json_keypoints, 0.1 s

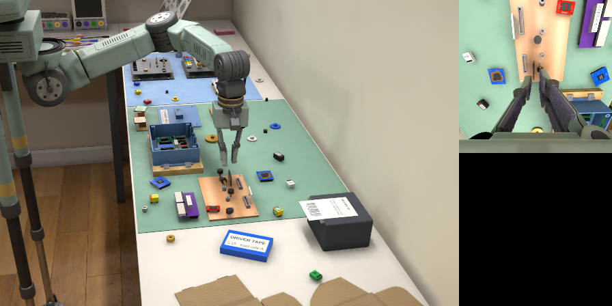R 690 -279 866, -1 0 -100, -100 3 1, 14. Base. Camera 437 -1542 1578, 17 86 -48, 98 -19 2
{"arm": {"points": [691.0, -278.9, 986.5, 707.1, -279.2, 866.3, 673.1, -278.1, 866.6]}, "base": [0.0, 0.0, 0.000]}

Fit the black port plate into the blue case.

{"arm": {"points": [693.2, -282.2, 984.5, 710.4, -283.0, 864.5, 676.4, -281.8, 864.4]}}
